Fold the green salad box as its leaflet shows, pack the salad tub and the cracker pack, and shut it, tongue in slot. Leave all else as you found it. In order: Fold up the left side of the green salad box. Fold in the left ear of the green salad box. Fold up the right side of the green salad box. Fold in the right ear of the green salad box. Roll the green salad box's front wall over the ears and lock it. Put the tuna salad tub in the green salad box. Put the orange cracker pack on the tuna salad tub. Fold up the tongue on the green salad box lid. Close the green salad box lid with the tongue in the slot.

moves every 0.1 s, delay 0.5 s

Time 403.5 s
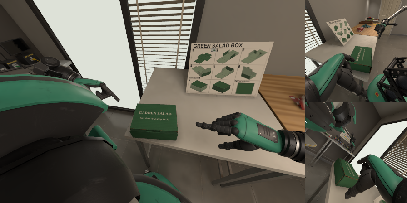C546 R540576281445576534432436534071t515488623i515604624m506543574r490540566l478539560e610515191 L443574315531581450410508457072t515512623i515394623m506456574r490460566l479461559e384520253 E541542

L500500499
hold
hold
hold
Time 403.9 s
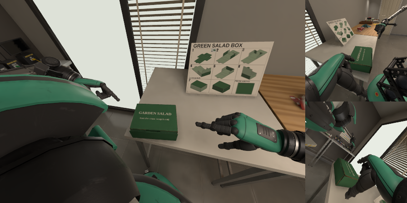C546 R540576281445576534432436534071t515488623i515605624m506543574r490540566l478539560e610515192 L443574315531581450410508458072t515512623i515394623m506456574r490460566l479461559e384520253 E541542

hold
hold
hold
hold
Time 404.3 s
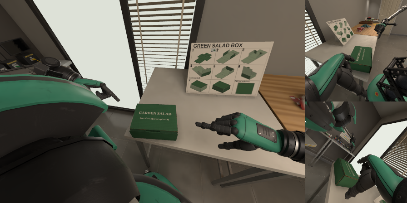C546 R540576281445576534432436534071t515488623i515605624m506543574r490540566l478539560e610515192 L443574315530581450410508458072t515512623i515394623m506456574r490460566l479461559e384520253 E541542

hold
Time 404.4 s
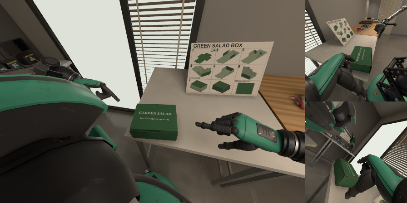C546 R540576281445576534432436534071t515488623i515605624m506543574r490540566l478539560e610515192 L443574315530581450410508458072t515512623i515394623m506456574r490460566l479461559e384520253 E541542

hold
hold
hold
hold
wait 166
done
